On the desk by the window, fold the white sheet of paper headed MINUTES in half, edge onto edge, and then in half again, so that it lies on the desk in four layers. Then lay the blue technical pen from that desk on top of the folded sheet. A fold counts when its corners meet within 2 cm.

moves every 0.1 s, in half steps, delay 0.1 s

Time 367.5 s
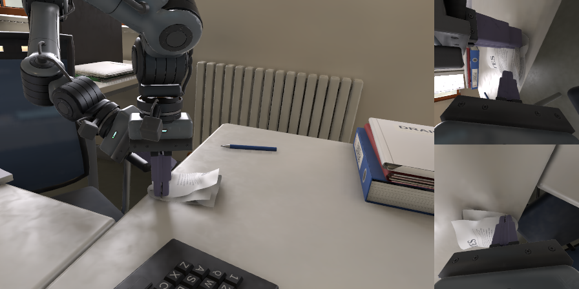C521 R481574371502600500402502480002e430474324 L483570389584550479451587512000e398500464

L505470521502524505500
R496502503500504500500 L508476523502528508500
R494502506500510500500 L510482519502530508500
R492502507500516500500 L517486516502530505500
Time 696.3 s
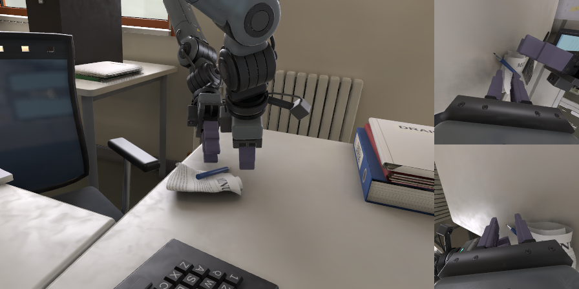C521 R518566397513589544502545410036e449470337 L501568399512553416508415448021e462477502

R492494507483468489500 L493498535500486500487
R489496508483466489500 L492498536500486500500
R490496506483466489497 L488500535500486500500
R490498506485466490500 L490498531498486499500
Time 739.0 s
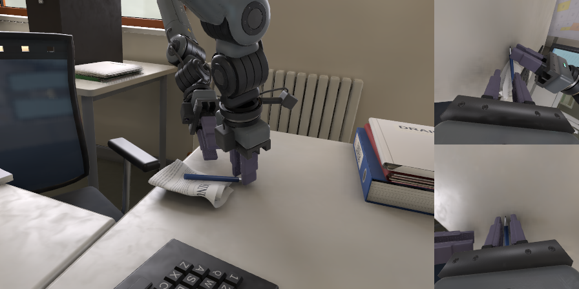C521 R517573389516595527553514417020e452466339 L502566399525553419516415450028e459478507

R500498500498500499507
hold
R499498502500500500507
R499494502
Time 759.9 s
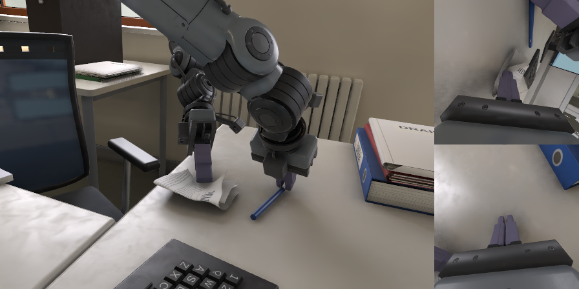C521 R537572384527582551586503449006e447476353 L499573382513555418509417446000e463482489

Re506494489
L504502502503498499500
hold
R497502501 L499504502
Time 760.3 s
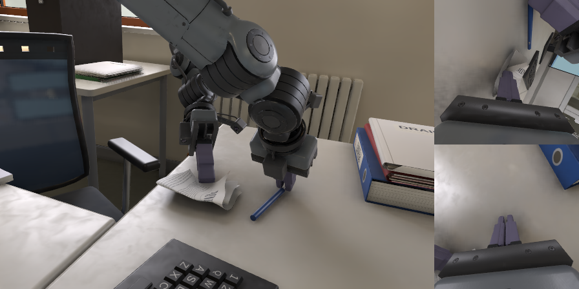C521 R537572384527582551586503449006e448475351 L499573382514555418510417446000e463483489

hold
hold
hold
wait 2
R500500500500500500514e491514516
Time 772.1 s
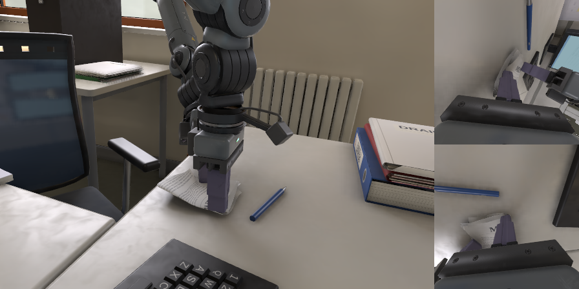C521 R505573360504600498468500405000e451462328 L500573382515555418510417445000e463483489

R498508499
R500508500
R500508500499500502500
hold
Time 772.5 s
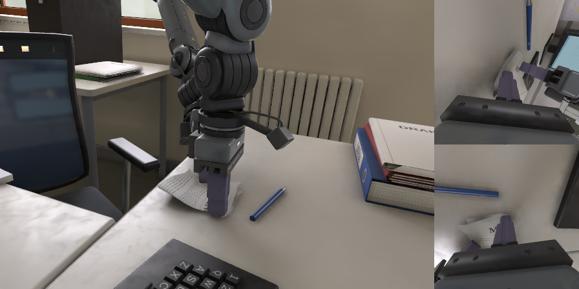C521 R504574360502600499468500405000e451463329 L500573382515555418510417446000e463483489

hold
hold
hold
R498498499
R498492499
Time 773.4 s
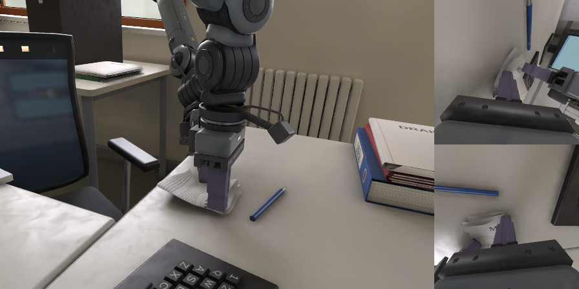C521 R504572360502600498468499405000e451461328 L500573382515555418510417446000e463483489

R482482504499500497500
R477492506
R475498505
R478500504
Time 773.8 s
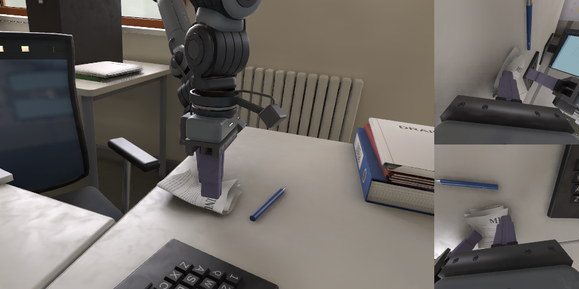C521 R501568361503600498469500405000e450459322 L500573382515555418510417446000e463483489

R482504504e499496493
R486506504
R494504503
hold
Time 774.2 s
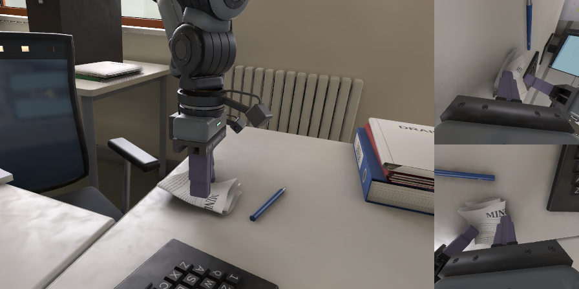C521 R497568362504600498468500405000e449459320 L500573382515555418510417446000e463483490

hold
hold
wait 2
R499504502
R499508502
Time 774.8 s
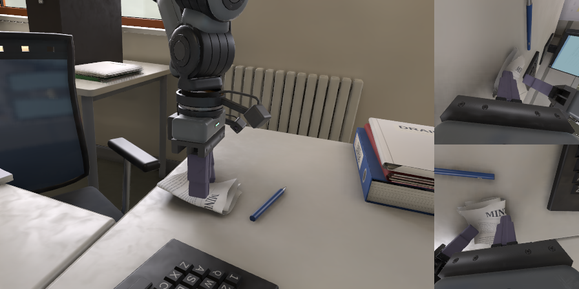C521 R497568362503600498469500405000e449459320 L500573382515555418510417446000e463483489

R498512504
R498512504501500503500
R499514502
R498516499
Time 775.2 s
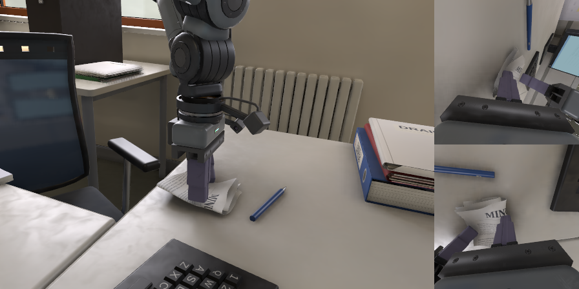C521 R497571362502600499469499405000e449460322 L500573382515555418510417445000e463483489

R498518499
R499516502
R499512502
R500508500
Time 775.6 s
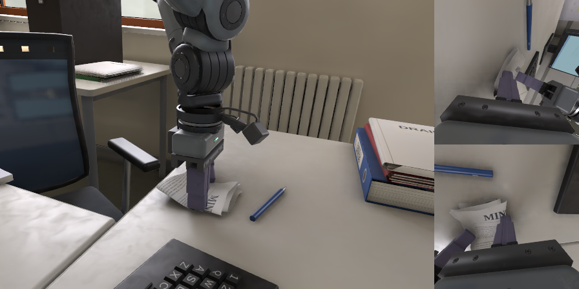C521 R496574362502600499469499405000e449462324 L500573382515555418510417445000e463483489

hold
hold
R499498502
R499492502
R500486500
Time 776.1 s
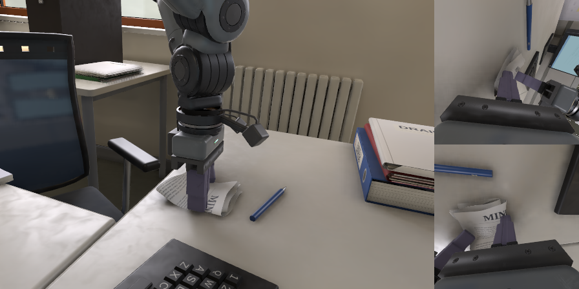C521 R496575362502600499469499405000e449462324 L500573382515555418510417446000e463483489

R500482500
R497480501
R495478502
R491480504
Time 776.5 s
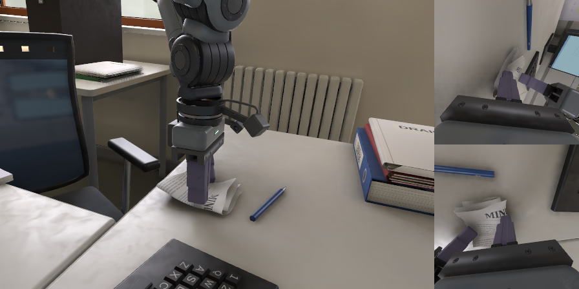C521 R496571362502600499469499405000e449460322 L500573382515555418510417445000e463483489

R485486506
R480492507
R479498509
R480506507
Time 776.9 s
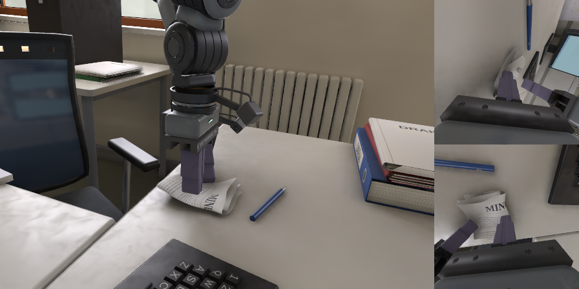C521 R493568363502600499469499405000e449459319 L500573382515555418510417445000e463483489

R483512507
R488518505
R494522503
R497524501
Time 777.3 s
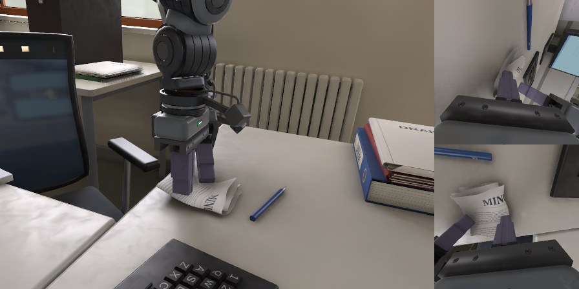C521 R490570365502600499468499405000e448460319 L500573382515555418510417445000e463483489

R500522500
R500516500
R499512502
hold
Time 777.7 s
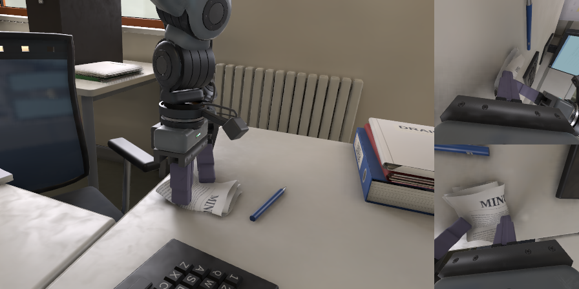C521 R490574365502600499469499405000e448463320 L500573382515555418510417446000e463483489

hold
R499504502
hold
hold
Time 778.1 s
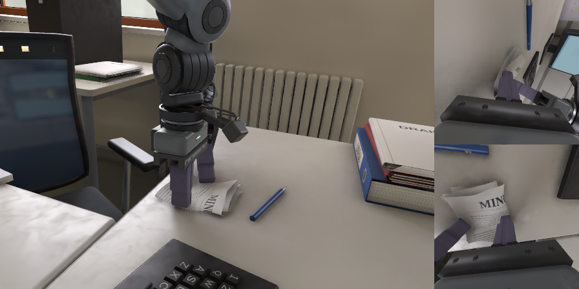C521 R490575365502600499469499405000e448463321 L500573382515555418510417446000e463483489

R500490500
R500478500
R505468498500498500500
R511460497501496498509
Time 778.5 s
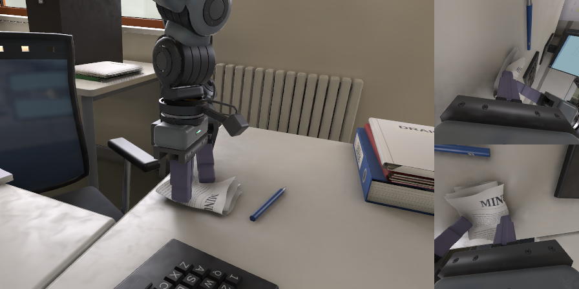C521 R490572365502600499469499405000e448462320 L500573382515555418510417445000e463483489

R523458492498492495500
R533464490497484489515
R541472492496476486500
R544480494497470485514
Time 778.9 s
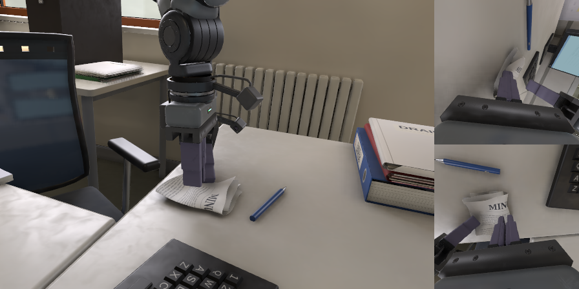C521 R496563363508600498478500402013e449457317 L500573382515555418510417445000e463483490

R549486497501466482500
R550488500502462480500
R550490504502460480500e500480491
R548494508503458481500e501484494
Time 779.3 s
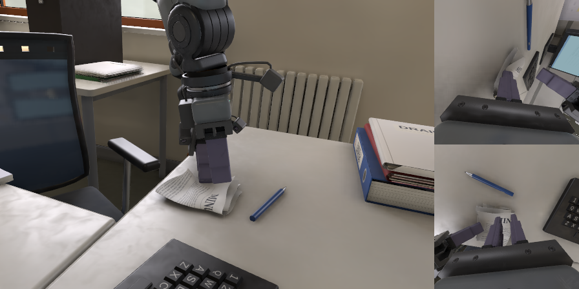C521 R507560363522598502505501400020e449453315 L500573382515555418510417445000e463483489

R546498511505458482500e498492492
R543502514505458482503e497498494
R540502522507458483500e503500504
R542502527509458484500
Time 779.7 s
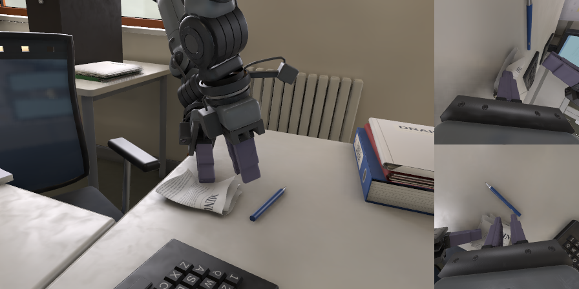C521 R517560366532594514537501407020e449451315 L499573382515555418510417445000e463483489

R541504529509458484500
R539508528509460487500
R537508532510464490500
R537510533510468490500
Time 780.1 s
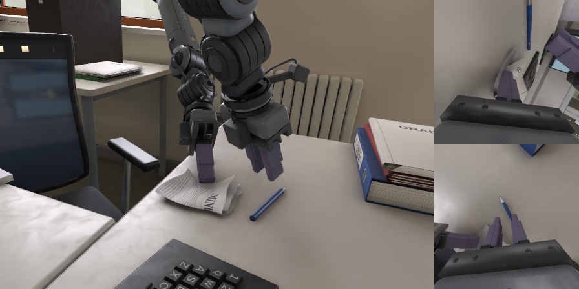C521 R526561372535589531564502423023e451452318 L500573382515555418510417445000e463483489

R534516534509470491500
R531522535507472492500
R528524533506478494500
R521526528506486497500
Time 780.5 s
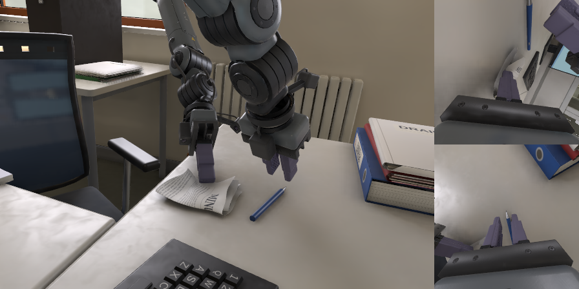C521 R533565380532584543579501439023e452459329 L500573382515555418510417445000e463483489

R515526519505492496500
R509522512
R504512505501500498500
hold
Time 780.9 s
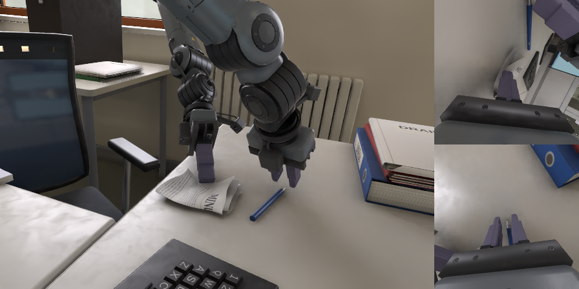C521 R536570383531582548583501444023e451467341 L500573382515555418510417445000e463483489

hold
hold
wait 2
R500504500
R501508503500500500496
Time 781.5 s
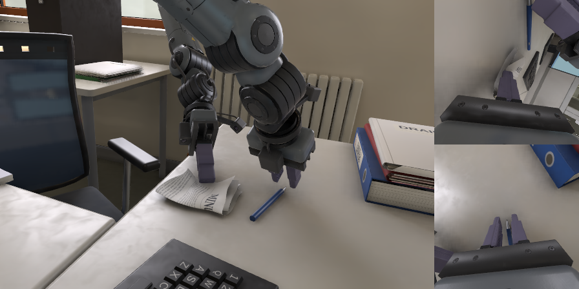C521 R536570383531582548583501444023e451467341 L500573382515555418510417445000e463483489

R501512503
R501512503500500500495
R501510503
R500508500
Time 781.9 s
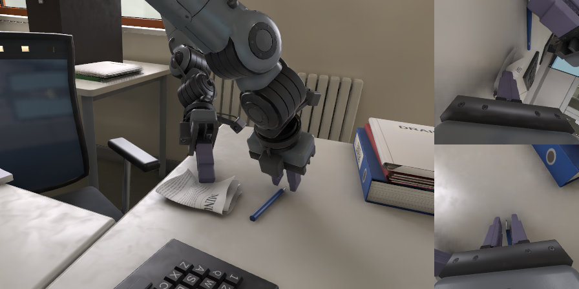C521 R537572384531582548583501444023e450470345 L500573382515555418510417445000e463483489

hold
hold
R500500500500500500496
hold
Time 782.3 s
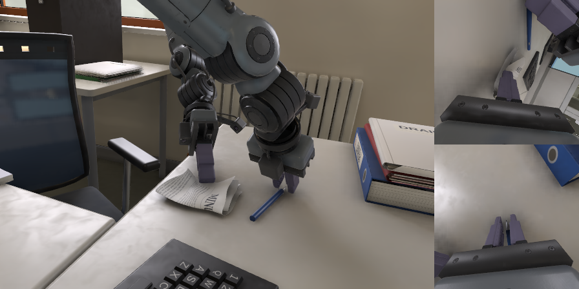C521 R537573384531582548583501444018e450472347 L500573382515555418510417445000e463483489

R500502500500500500496
hold
R497500501500500500497
hold
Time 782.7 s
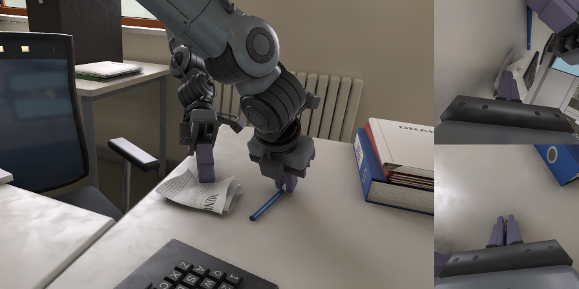C521 R537573384531582548583501444010e449472348 L500573382515555418510417445000e463483489

R501500498500500500497
R500500500
hold
R500500500500500500505
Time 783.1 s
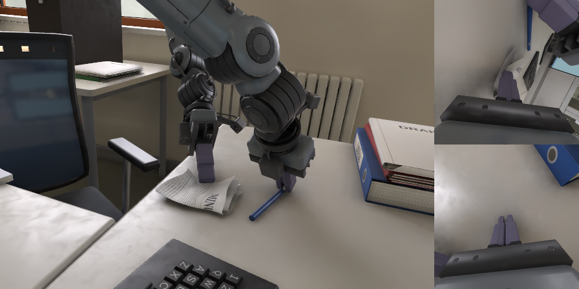C521 R537573384531582548583501444006e449472347 L500573383515555418510417445000e463483489

R500500500
hold
hold
hold
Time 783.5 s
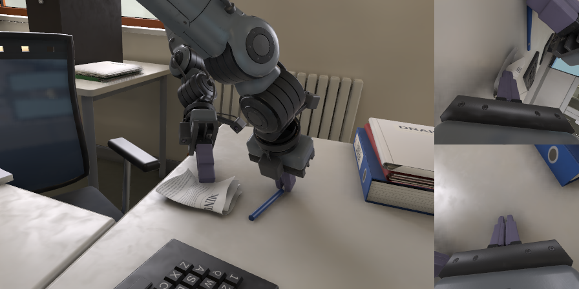C521 R537573384531582548583501444006e449472347 L500573382515555418510417445000e463483489

hold
R500494500498500504500
R500488500495500504500
R500482500493500505500
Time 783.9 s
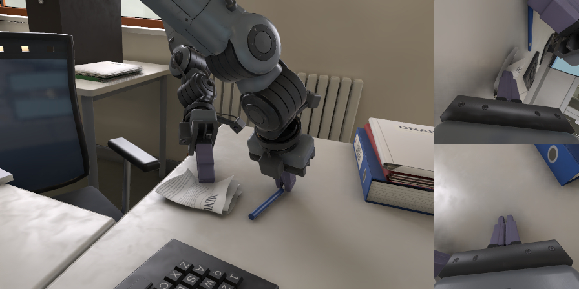C521 R537572384530583547583502444006e450471348 L499573382515555418510417445000e463483489

R496480498490502506500
R493478501492506507500
R488476501492510507500
R485480499493514505500
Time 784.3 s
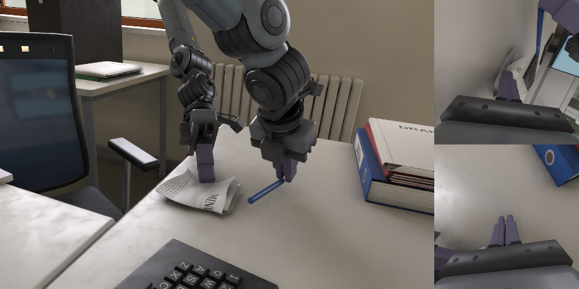C521 R536568384528587541581502441006e453465344 L500573383515555418510417445000e463483489

R482484499495516504500
R479488500498518504500
R476490498499520502500
R474492497499522502500
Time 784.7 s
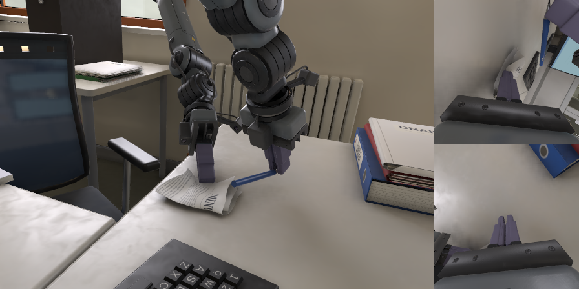C521 R532564383530589534572502431006e454458336 L500573382515555418510417445000e463483489

R473496499499522502500
R475498500500522500500
R473498499500522500500
R473500499500524500500
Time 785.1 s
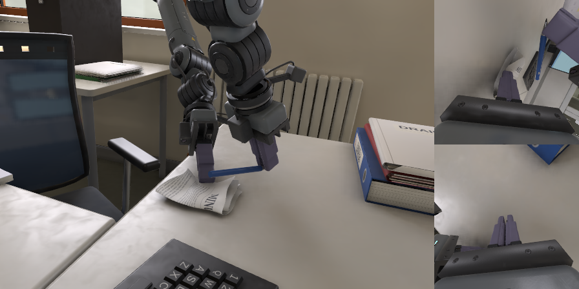C521 R526563383535589528559502420006e453456328 L500573382515555418510417445000e463483489

R474502502500522500500
R477506501500516500500
R481510501500512500500
R488512501500508500500
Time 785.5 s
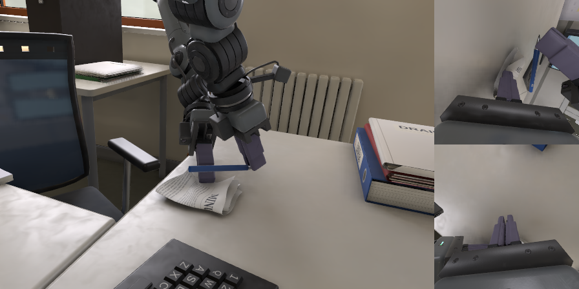C521 R521564383539589522547502412006e451457324 L500573382515555418510417445000e463483489

R493512501500504500500
R497508501
hold
hold
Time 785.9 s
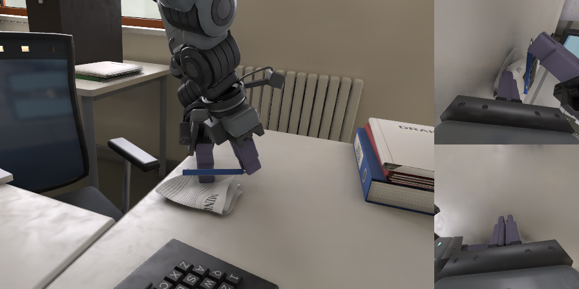C521 R520566383540589521544502410006e451459324 L500573382515555418510417445000e463483489

R498500499
hold
R498502499
R498506499504500502500
R498508499505500503500
R497510501505500503500
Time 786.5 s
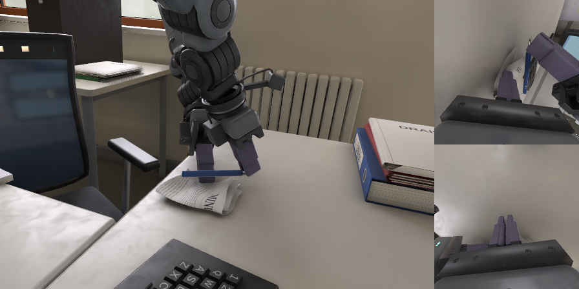C521 R519567383539589523544503410006e450459323 L500573382515555418510417445000e463483489

R499512502505500503500
R499512502
R500510500504500502500
R498510499
